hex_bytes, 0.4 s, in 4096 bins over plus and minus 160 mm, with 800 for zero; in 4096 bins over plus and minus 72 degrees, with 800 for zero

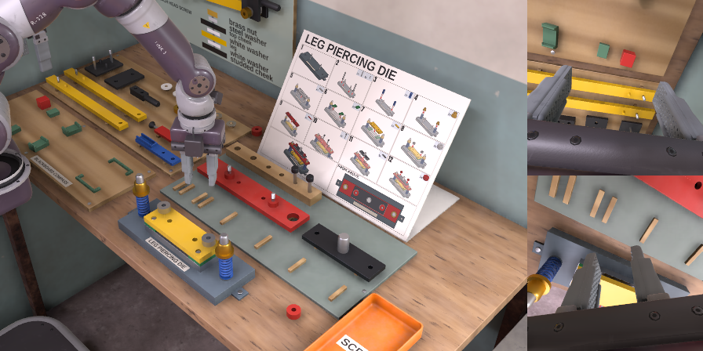R -128 831 1078, -1 100 -1, 99 1 -14, 37. L -547 777 1469, 0 100 1, -71 0 70, 94. Base. Camera 934, 0 61 79, 100 0 0

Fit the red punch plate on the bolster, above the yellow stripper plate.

9389898817FF8006269C7800800800800800800000800800800
